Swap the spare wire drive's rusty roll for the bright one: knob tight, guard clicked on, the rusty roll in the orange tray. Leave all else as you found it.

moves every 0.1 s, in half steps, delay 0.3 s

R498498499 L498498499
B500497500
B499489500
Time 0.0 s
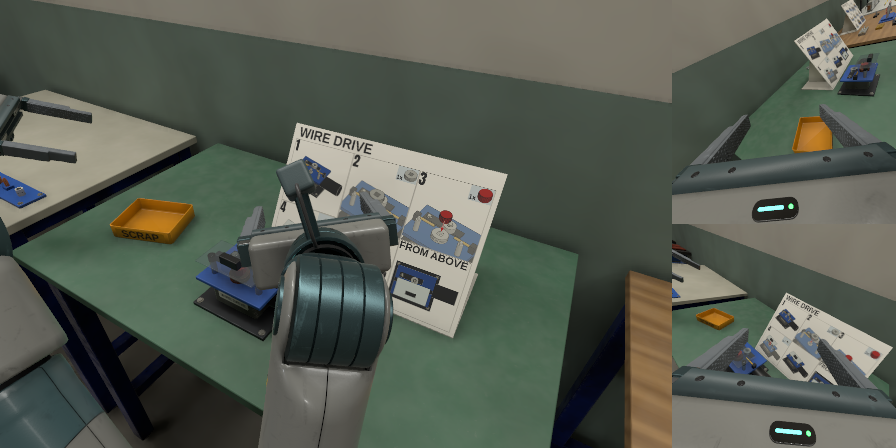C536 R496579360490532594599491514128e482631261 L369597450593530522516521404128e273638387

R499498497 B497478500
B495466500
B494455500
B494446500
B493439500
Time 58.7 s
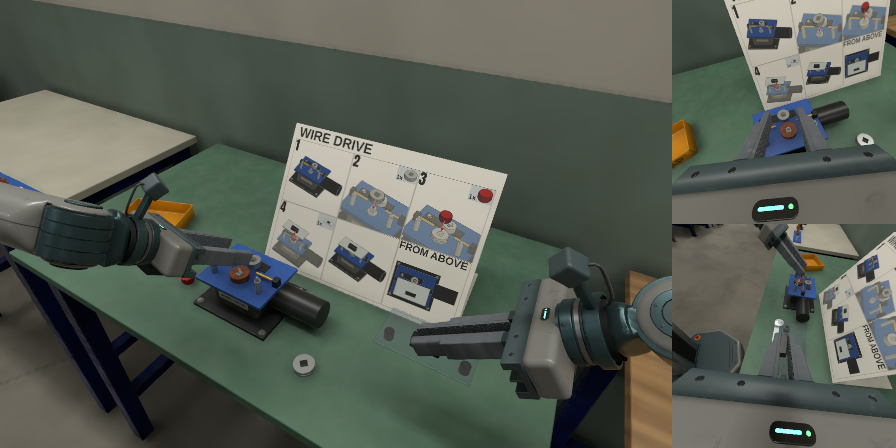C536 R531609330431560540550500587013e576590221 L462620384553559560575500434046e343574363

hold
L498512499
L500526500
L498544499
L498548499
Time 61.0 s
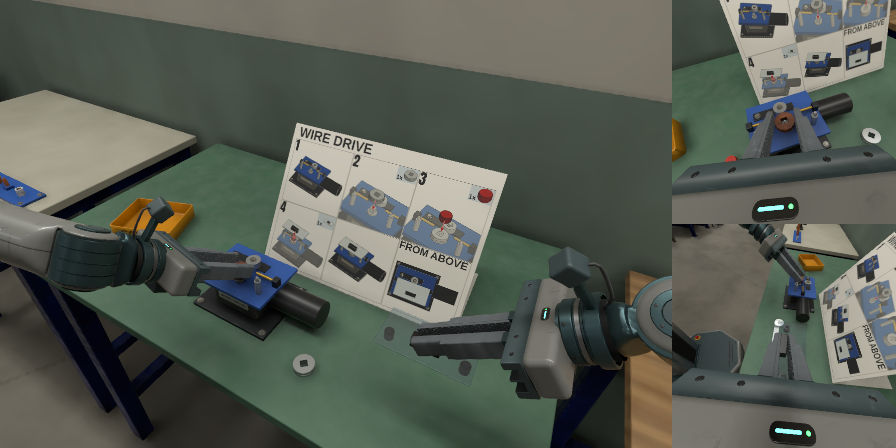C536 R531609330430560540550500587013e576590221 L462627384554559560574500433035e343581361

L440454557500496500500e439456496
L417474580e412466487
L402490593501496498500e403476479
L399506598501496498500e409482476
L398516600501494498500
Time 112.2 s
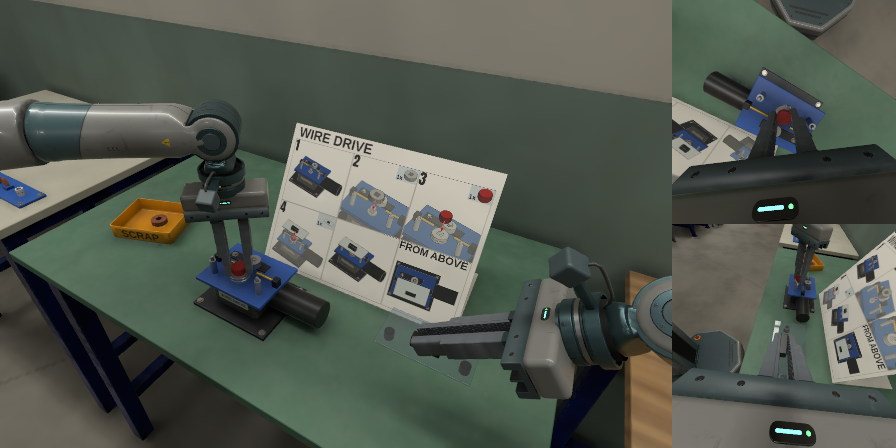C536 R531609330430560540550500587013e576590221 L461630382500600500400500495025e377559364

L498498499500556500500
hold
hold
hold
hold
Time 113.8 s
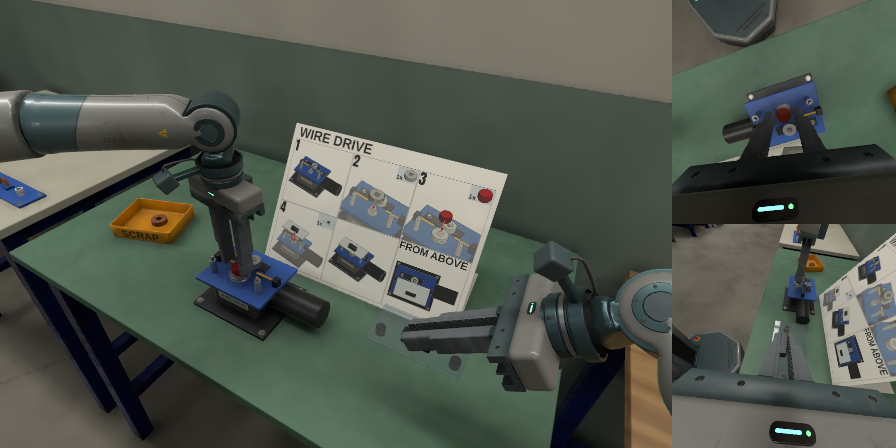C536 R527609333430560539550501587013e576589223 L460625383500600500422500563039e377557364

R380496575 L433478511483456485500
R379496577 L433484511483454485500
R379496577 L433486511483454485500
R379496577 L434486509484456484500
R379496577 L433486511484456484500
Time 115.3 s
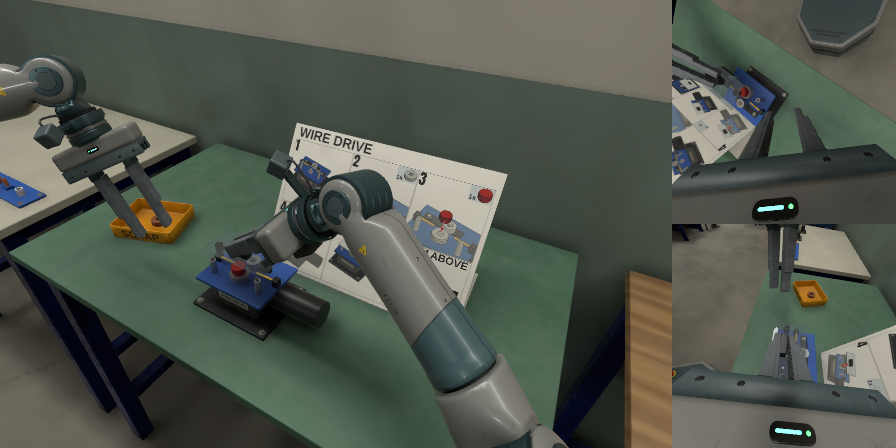C536 R461611377431560539550501587013e550612288 L423613391539591486410535475039e324562360

R497508501 L438486510484458484500
L440488511486460485500
L454490507488468488500
L472492504
hold
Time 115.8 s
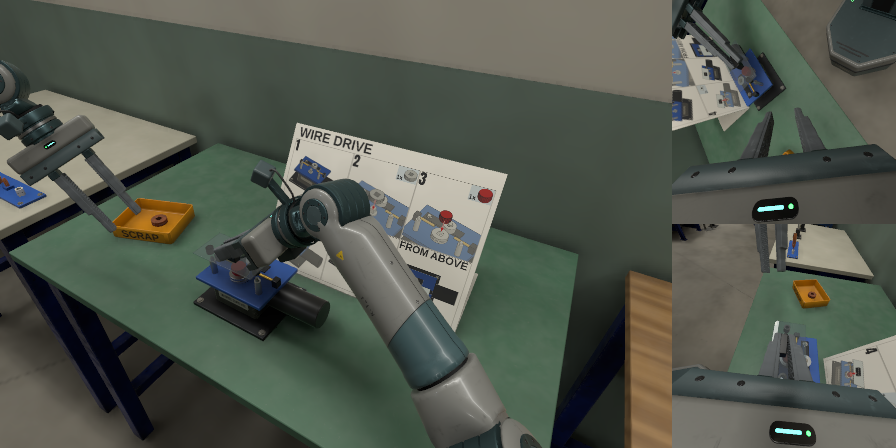C536 R456616380431560540550500587013e545615291 L410610393552585490426539445039e307565352

hold
hold
L499498497
hold
hold
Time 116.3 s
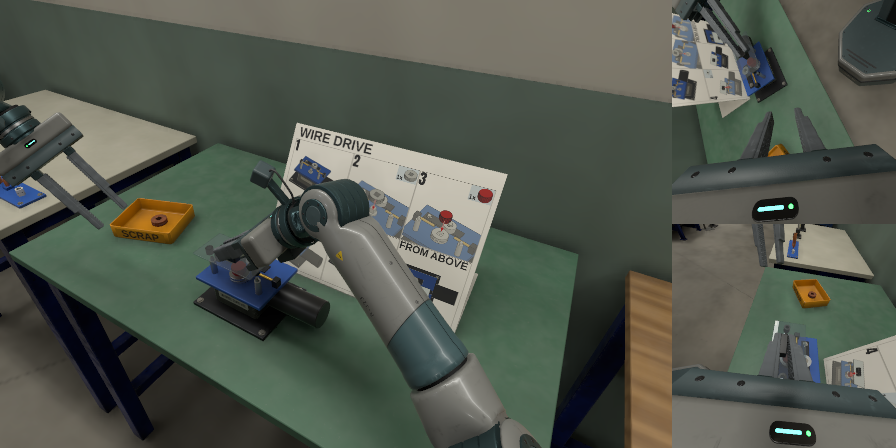C536 R456616380431560540550500587013e544615291 L405609394557582493435539435039e300566348

L502498497
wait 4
R501506498
R501514498
R501518498
R499518497
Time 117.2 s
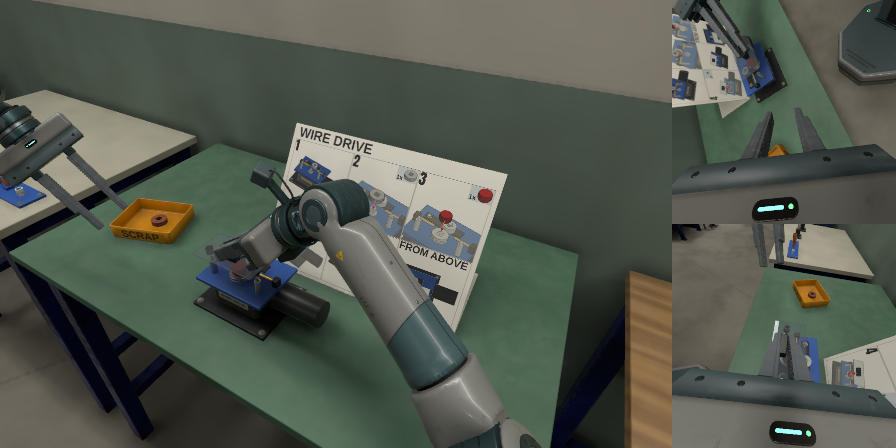C536 R456616380431560540550500587013e544615291 L405609394556582493434539436039e300566348

R499516497
R499516497
hold
hold
hold
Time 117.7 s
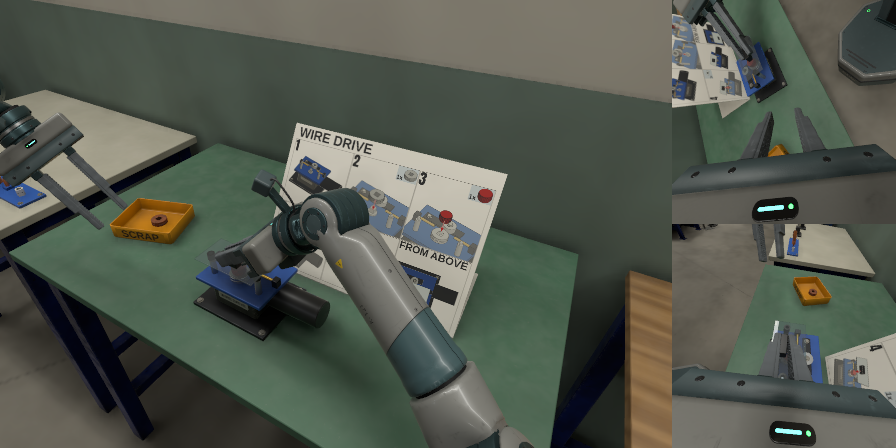C536 R457619380431560540550500587013e544616289 L405609394556582493434539436039e300566348

R499510497
R499516497
R499522497
R499526497
R499528497
R499524497
R499514497
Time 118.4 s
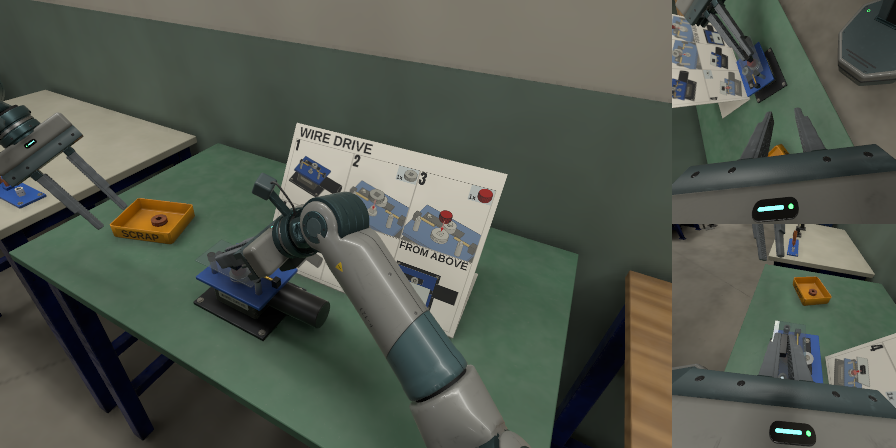C536 R457620380430559540550500587013e544617288 L405609394556582493434539436039e300566348

R499504497
R499498497
R499494497
hold
R499492497
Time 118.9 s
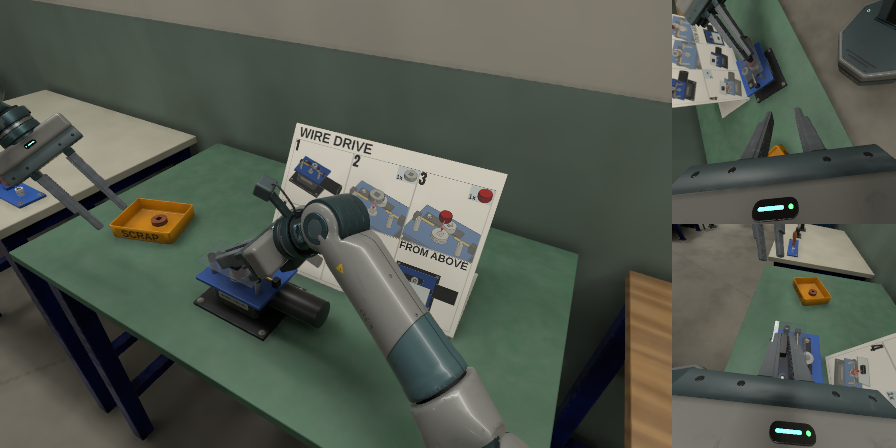C536 R457620380430559540550500587013e544617288 L405609394556582493434539436039e300566348

hold
hold
R499492497498500499537
hold
hold
hold
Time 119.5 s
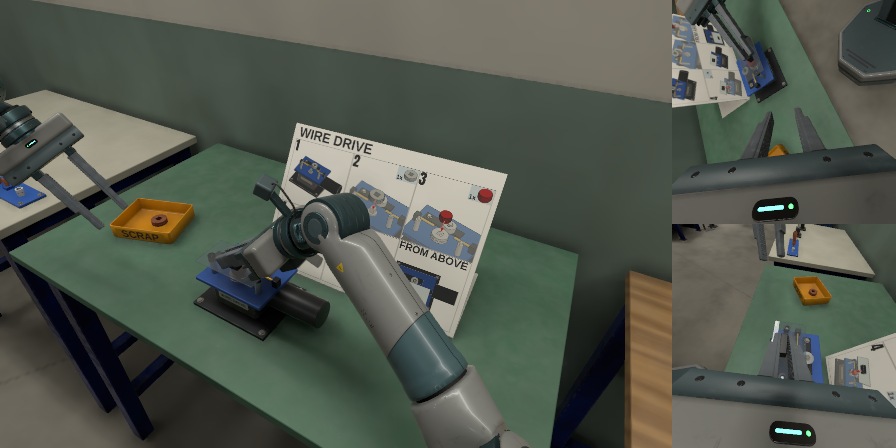C536 R457620380430559540550500587013e544617288 L405609394556582493434539436039e300566348

R505494496
R515480490
R531462479500500500540
R552446468
R573438456
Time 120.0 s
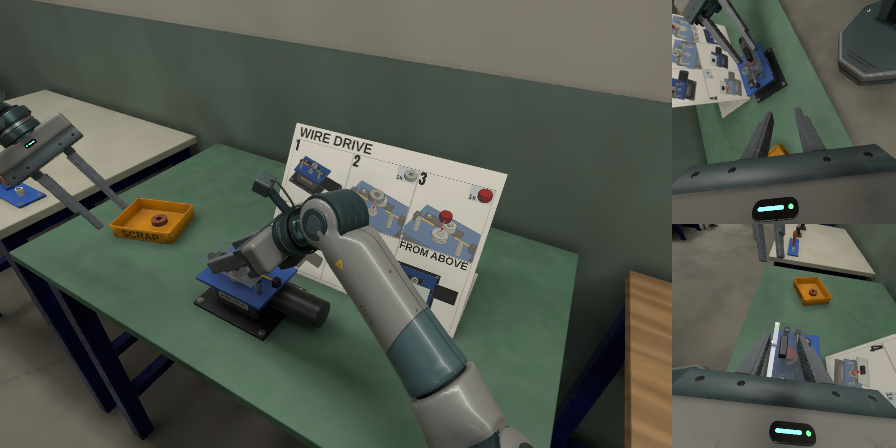C536 R456619380430560540550500587050e544616289 L405609394556582493434539436039e300566348

R592438448
R598444442
R594454445e558466439
R581462451e546472446
R566470460 L499498497
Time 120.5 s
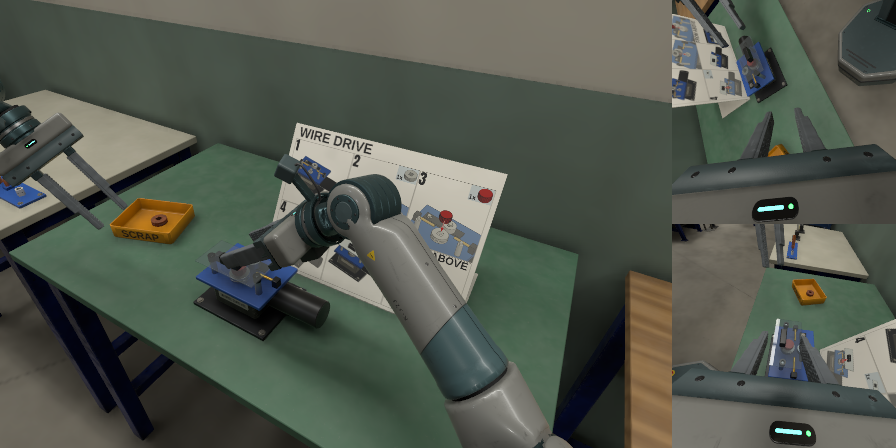C536 R467609374431560540550500586073e553610284 L405609394557582493434539436039e300566348

R545478471
hold
hold
hold
hold
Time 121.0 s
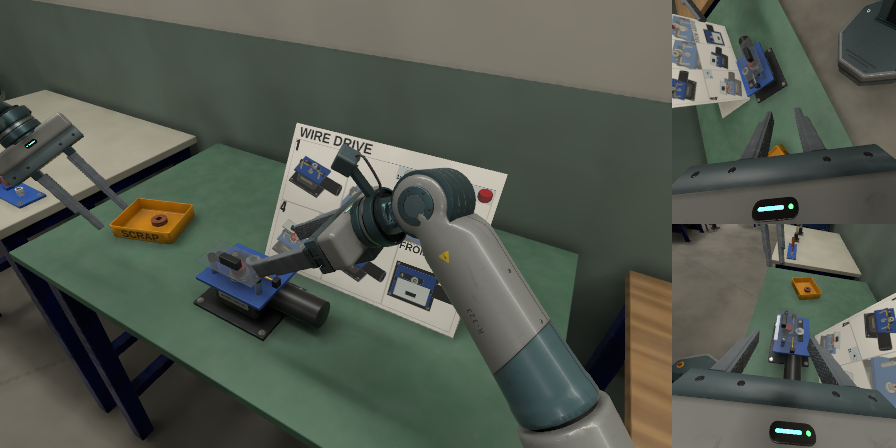C536 R483602365431560540550500586090e563604272 L405609394556582493434539436039e300566348

R499498497
hold
hold
hold
hold
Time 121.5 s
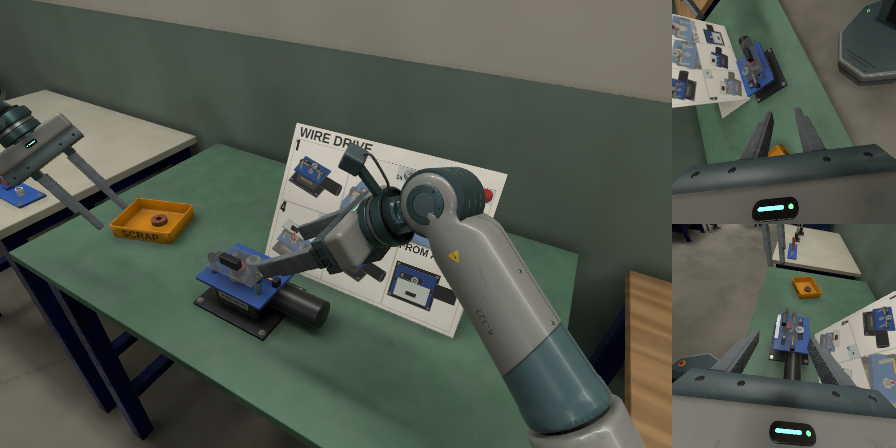C536 R485601364430560540550501587090e564603271 L405609394556582493434539436039e300566348

hold
hold
hold
hold
hold
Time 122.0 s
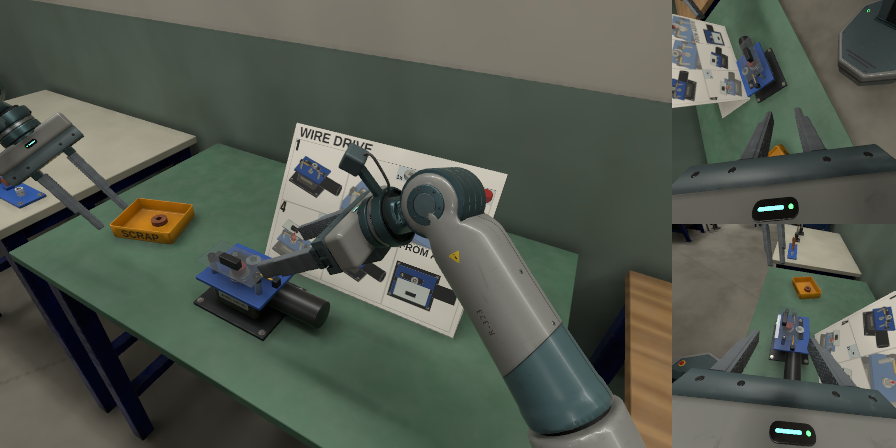C536 R485601364430560540550501587090e564603271 L405609394556582493434539436039e300566348

done
